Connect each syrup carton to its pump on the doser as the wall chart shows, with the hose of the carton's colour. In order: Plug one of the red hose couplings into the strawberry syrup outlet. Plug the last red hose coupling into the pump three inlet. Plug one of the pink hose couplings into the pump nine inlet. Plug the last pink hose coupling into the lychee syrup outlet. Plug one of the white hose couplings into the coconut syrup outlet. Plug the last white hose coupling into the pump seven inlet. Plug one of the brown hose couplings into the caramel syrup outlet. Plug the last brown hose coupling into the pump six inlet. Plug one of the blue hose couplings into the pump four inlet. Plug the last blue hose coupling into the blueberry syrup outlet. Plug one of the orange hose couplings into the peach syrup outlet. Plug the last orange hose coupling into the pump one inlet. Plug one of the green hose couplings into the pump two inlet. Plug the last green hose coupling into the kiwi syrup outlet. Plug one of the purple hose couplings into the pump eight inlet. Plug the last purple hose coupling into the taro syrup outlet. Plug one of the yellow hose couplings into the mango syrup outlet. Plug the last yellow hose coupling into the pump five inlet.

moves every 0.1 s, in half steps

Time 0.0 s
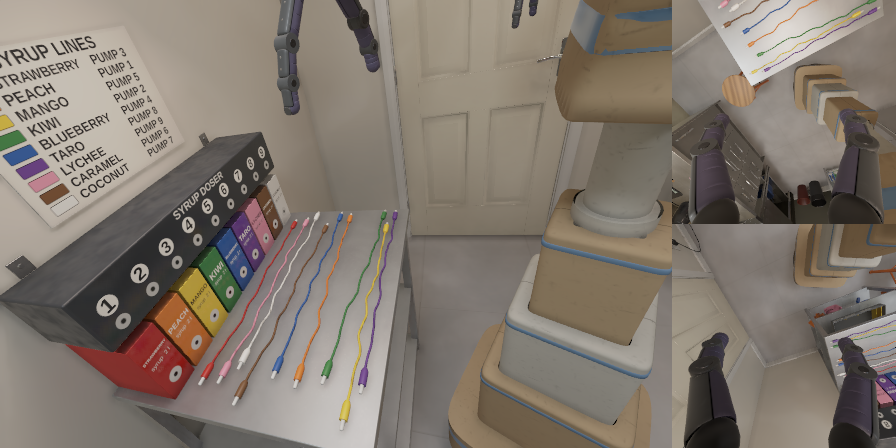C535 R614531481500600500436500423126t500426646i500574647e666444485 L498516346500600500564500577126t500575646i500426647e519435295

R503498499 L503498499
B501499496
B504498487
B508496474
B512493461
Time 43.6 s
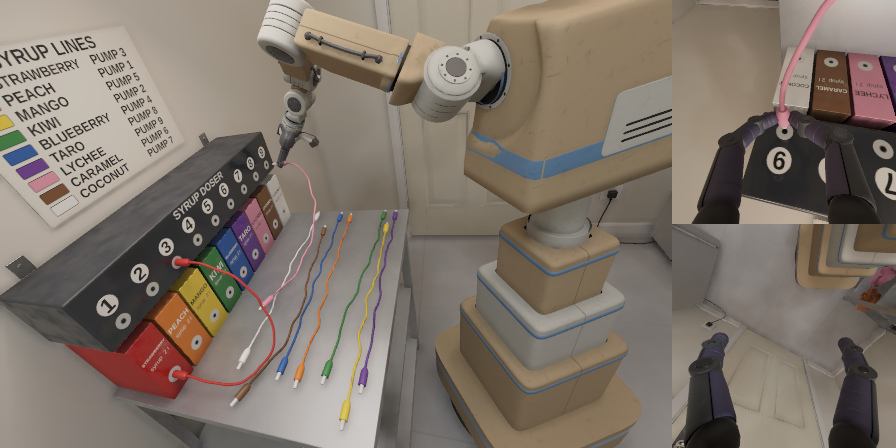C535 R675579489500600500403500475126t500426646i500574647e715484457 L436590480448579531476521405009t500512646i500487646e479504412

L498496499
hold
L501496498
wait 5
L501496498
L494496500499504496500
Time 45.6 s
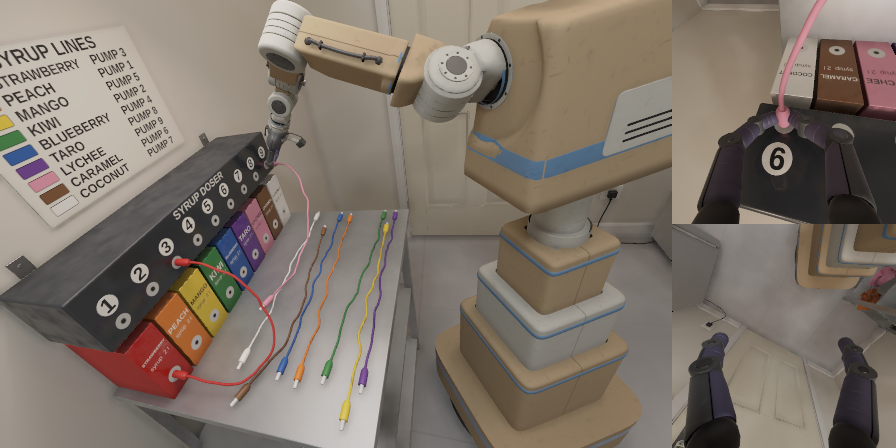C535 R676579489500600500403500475126t500426646i500574647e715484457 L428590482453582533473522406008t500512645i500487646e477507413

L489498502t500474485i500537476
L487498502t500472483i500540473
L482498502t500471482i500542471
L477500505
L473500505
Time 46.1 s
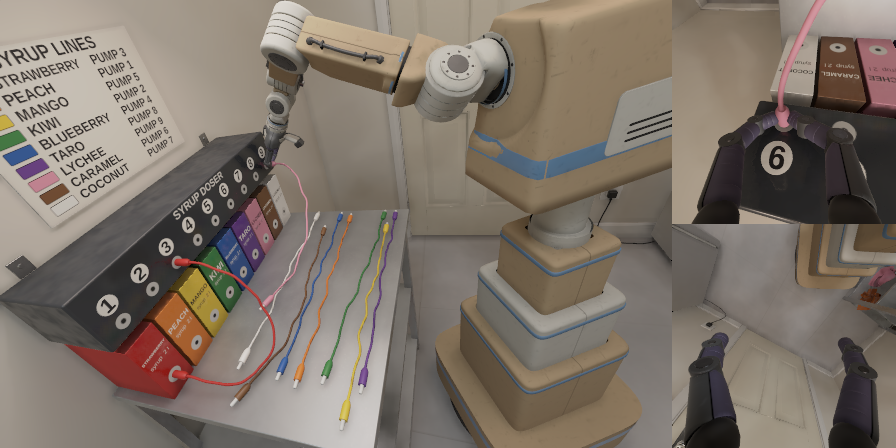C535 R676579489500600500403500475126t500426646i500574647e715484457 L426590483453582533473522406007t500511645i500487646e477508414

L477500505
hold
L489498502
L496498501
L503496499
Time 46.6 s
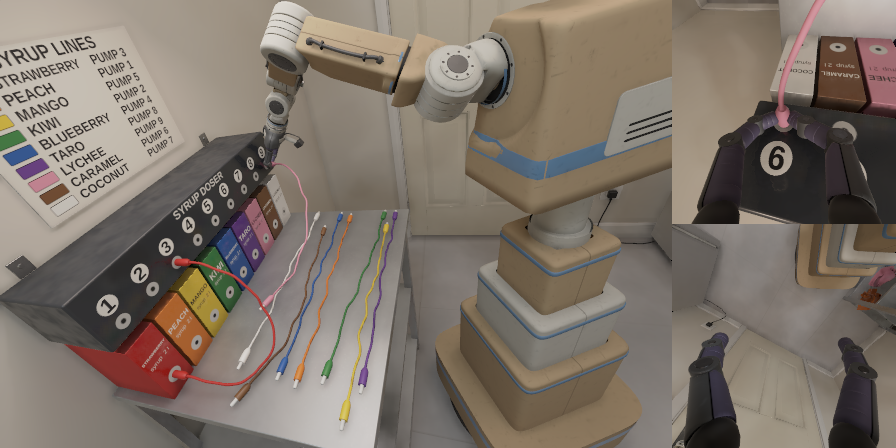C535 R676579489500600500403500475126t500426646i500574647e715484457 L426590483452582533473522406007t500511645i500487646e477508414

L508496496
L508496496
hold
hold
hold
L508494496t500478488i500534480
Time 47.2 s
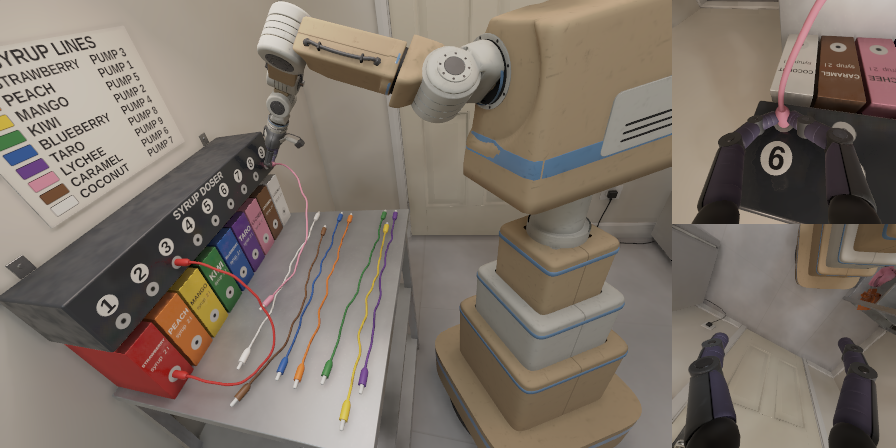C535 R675579489500600500403500475126t500426646i500574647e715484457 L426590482452581533473522406007t500511645i500487646e477507413

L508492496t500492497i500513495
L512486491500498500500t500501500i500499500
L516480484t500503500i500497500
L521472471499494496500t500505499i500496499
L517470457496490492500t500516500i500485500
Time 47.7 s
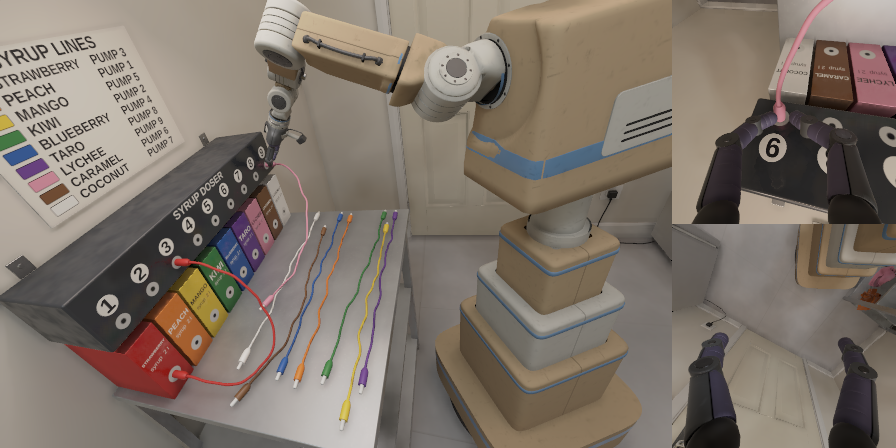C535 R676579489500600500403500475126t500426646i500574647e715484457 L429586478452582532476523405016t500516645i500483646e477505409

L516472436494486487500t500514501
L514480418495482483500t500510501i500490501
L513494403497476480500t500504501
L515508397497474478500e488508432
L514520393499474478500e485520427
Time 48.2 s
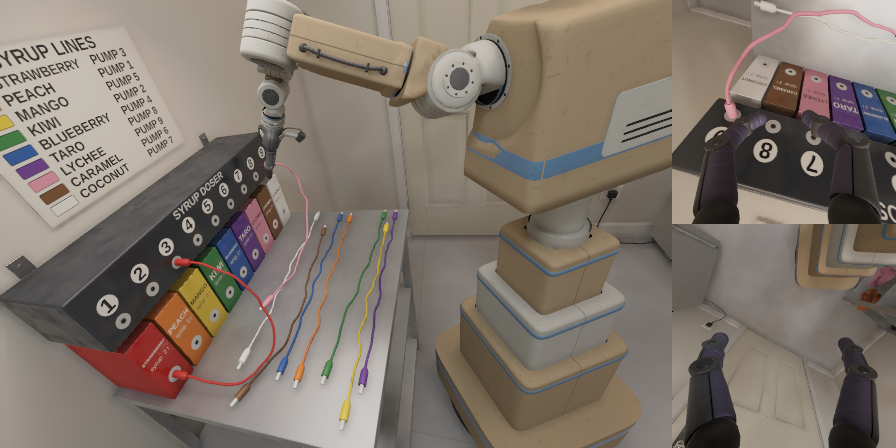C535 R675579489500600500403500475126t500426646i500574647e715484457 L433585455462590522498523403041t500529646i500472647e475503393

L513526396500472481500t500501500
L513532403503472484500
L510534412505474487500
L506536417505476491500e501528437
L502534422504478495500e512500447
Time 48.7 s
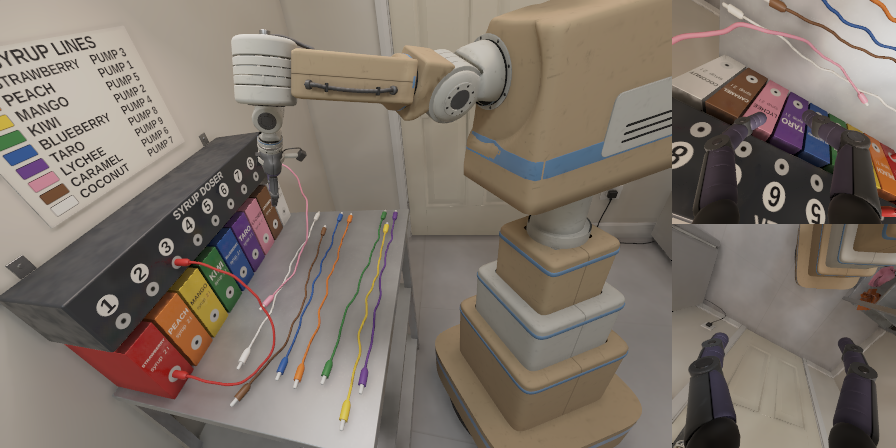C535 R675579489500600500403500475126t500426646i500574647e715484457 L436595432468593519523527406042t500530646i500471647e473513372

L501538420506474496500e518488454
L496546414505470498500
L495554411501468503500
L494560413497468503500
L499566419492468504500
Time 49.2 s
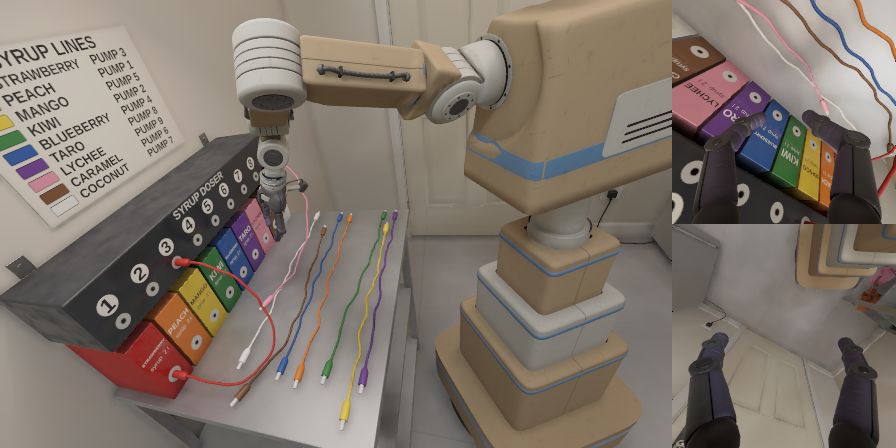C535 R675579489500600500403500475126t500426646i500574647e715484457 L434609410464593511547528416042t500530646i500471647e477511362

L499568425487468506500
L500568432483468507500
L496566439480470503500
L489560452476472502500
L484552462472472501500
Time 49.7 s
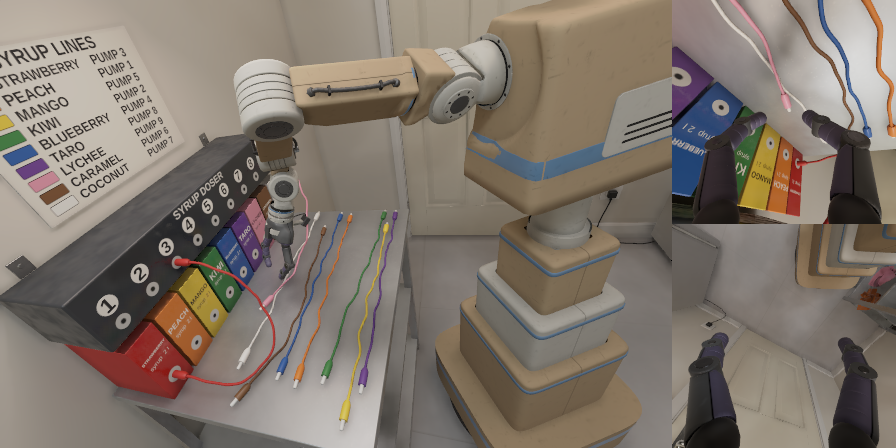C535 R675579489500600500403500475126t500426646i500574647e715484457 L432627394462591484568516428042t500530646i500471647e471523368

L475540474472476501500
L468536482473478499500
L467528491477482498500
L472522494484488498500
L478516496490494499500
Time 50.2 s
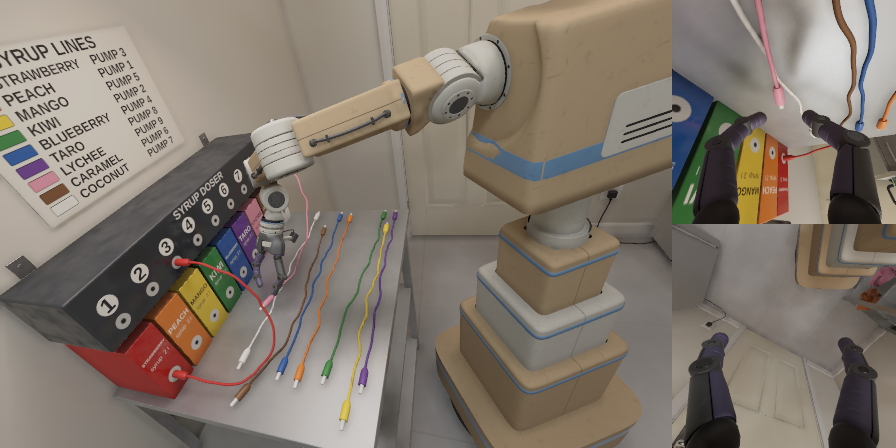C535 R675579489500600500403500475126t500426646i500574647e715484457 L424636390468586461579501439042t500530646i500471647e468545379

L485508499
L494502500
L498500499
L500498500
hold
hold
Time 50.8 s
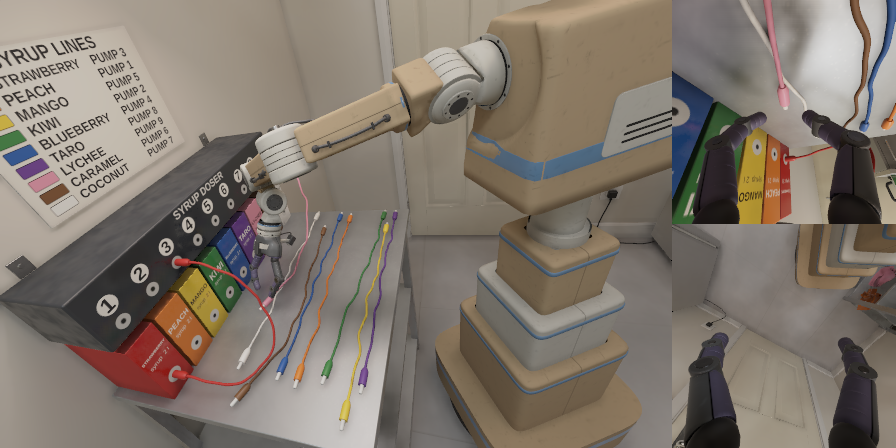C535 R675579489500600500403500475126t500426646i500574647e715484457 L422638390468586460579501439042t500530646i500471647e468548381

hold
L501510498492500493500t500490500i500505500
L498522499486502485500
L501528503486502480500t500495500i500505500
L502524501487502483500t500497500i500505500
